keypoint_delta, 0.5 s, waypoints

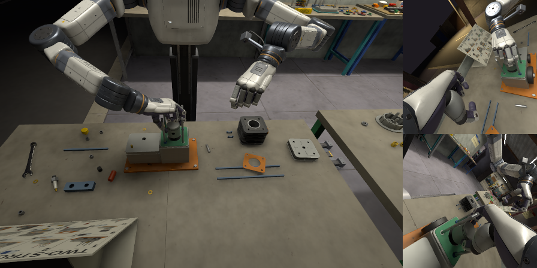R -77 459 478, 32 94 -5, 81 -25 52, 41, tips 15 18 124, 24 73 126, 7 74 125, -10 43 56, -22 41 51. L 133 354 458, -11 98 -13, 64 18 75, 20, tips 17 -22 107, 17 -72 108, 6 -43 74, -10 -40 67, -21 -39 60. Base. Camera 626, 3 72 69, 100 -5 0

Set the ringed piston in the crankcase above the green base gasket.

R501503499510496510485504495t500508499i500497500m499496499r500499500l501499501 L500500500502500504497498497t500500500i500500500m500500500r500500500l500500500 B500501500
